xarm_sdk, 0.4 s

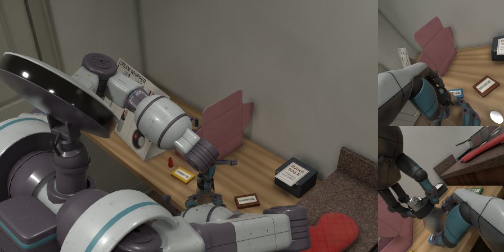R 585 105 68, 73 56 -38, 61 -79 0, 60, tips 22 17 153, 30 97 155, 6 97 155. L 596 111 148, 1 1 -100, -67 -74 -1, 54, tips 22 -19 154, 34 -92 155, 9 -95 155. Base. Camera -280 -701 1299, 56 57 -60, 69 -72 -3
right.set_servo_cartesian([584.5, 104.7, 67.6, -179.3, -67.6, 36.9])
right.set_gripper_position(425)
right.move_thumb(21.5, 16.9, 153.4)
right.move_index(29.5, 96.9, 154.8)
right.move_middle(6.2, 96.7, 154.5)
left.set_servo_cartesian([596.2, 110.6, 147.6, -179.3, -0.2, -42.4])
left.set_gripper_position(382)
left.move_thumb(21.8, -19.4, 153.6)
left.move_index(34.0, -91.9, 155.0)
left.move_middle(8.6, -94.7, 154.8)
base.move(0.0, 0.0, 0.0)

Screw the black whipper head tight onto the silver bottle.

right.set_servo_cartesian([584.4, 104.8, 68.2, -179.3, -67.7, 36.9])
right.set_gripper_position(320)
right.move_thumb(24.6, 51.0, 146.3)
right.move_index(28.9, 73.8, 150.5)
right.move_middle(6.9, 84.1, 151.7)
left.set_servo_cartesian([596.4, 111.1, 145.6, -179.2, 0.5, -84.2])
left.set_gripper_position(249)
left.move_thumb(23.4, -53.6, 145.1)
left.move_index(32.4, -77.6, 151.5)
left.move_middle(8.6, -79.1, 150.2)
